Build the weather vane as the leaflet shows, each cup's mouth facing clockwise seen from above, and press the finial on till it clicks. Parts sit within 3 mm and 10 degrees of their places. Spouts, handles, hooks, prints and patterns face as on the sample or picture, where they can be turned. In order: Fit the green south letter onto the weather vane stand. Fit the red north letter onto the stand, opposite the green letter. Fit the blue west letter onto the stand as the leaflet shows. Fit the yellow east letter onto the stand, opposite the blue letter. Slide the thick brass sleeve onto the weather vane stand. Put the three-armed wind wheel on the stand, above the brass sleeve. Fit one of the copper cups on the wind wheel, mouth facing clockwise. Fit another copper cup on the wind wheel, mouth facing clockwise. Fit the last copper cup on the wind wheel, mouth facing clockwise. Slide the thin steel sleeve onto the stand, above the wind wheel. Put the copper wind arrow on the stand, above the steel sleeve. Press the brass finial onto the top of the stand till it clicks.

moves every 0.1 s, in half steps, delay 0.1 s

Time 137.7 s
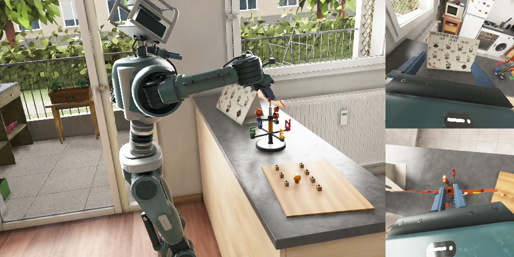C519 R578596600549582529549501413020e539546510 L480558734595528515515501401110e393600690

hold
R500508500
R500518500
R500526500
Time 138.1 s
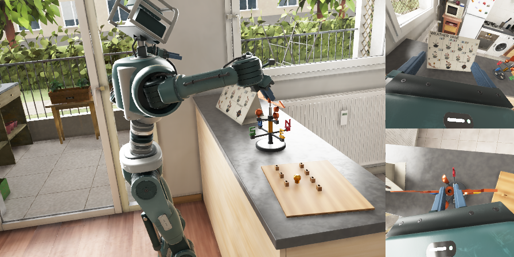C519 R578597600549582529549501413020e539546510 L480558734595528515515501401110e393600690

R500526500
R500520500
R500514500
hold
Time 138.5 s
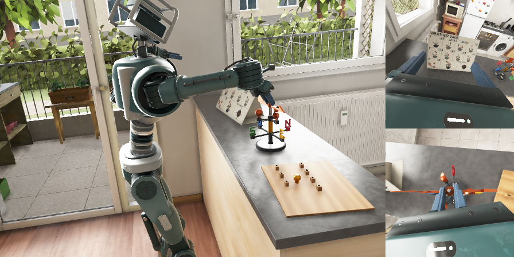C519 R578602600549582529549502413020e540549510 L480558734595528515515501401110e393600690

R500508500
hold
hold
R500508500499500501515
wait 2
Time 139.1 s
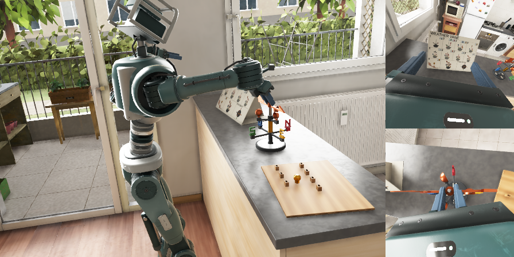C519 R578602600549582529549502413020e540549510 L480558734595528515515501401110e393600690

R503508497
hold
hold
hold
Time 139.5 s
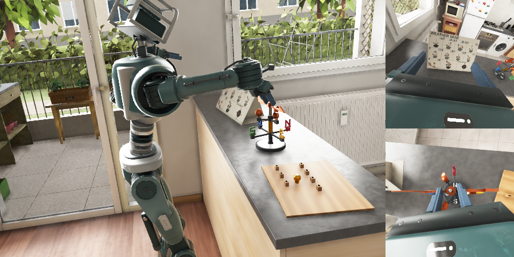C519 R577602600549582529550501413035e540549510 L480558734595528515515500401110e393600690

hold
hold
hold
hold
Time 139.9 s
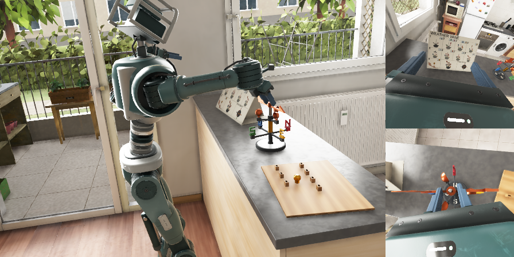C519 R577602600549582529550501413035e540549510 L480558734595528515515500401110e393600690

hold
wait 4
R501506496
R494494492
R485480486500500500500
